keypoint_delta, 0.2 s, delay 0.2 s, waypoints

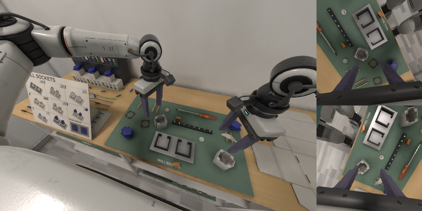R 256 369 174, 0 100 0, 3 0 100, 75. L -24 371 324, 0 100 -1, -63 -1 -78, 75. Base. Camera 546, 0 74 68, 100 0 0

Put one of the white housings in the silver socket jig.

R531583467439500518559500482 L526557511563501480442500522 B500500500
